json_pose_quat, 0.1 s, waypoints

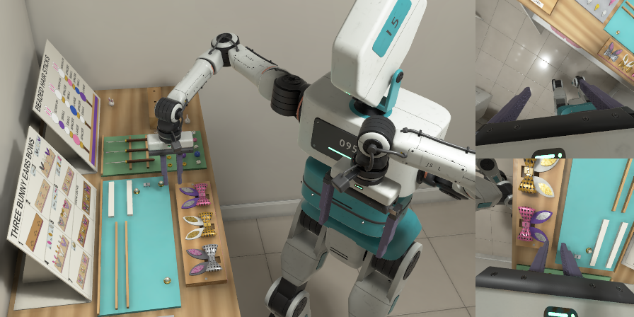R 252 -496 61, 0 1 -100, 75 -66 -1, 30. L 347 136 358, 0 0 -100, 0 -100 0, 128. Base. Camera 1140 437 1235, -60 -47 -65, -64 77 4
{"right": {"position": [0.252, -0.496, 0.061], "rotation": [0.005, -0.910, -0.415, 0.000], "gripper": 0.030}, "left": {"position": [0.347, 0.136, 0.358], "rotation": [0.000, 1.000, 0.000, 0.000], "gripper": 0.128}, "base": [0.000, 0.000, 0.000]}

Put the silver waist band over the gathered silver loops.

{"right": {"position": [0.284, -0.570, 0.055], "rotation": [0.000, -0.912, -0.411, 0.000]}}
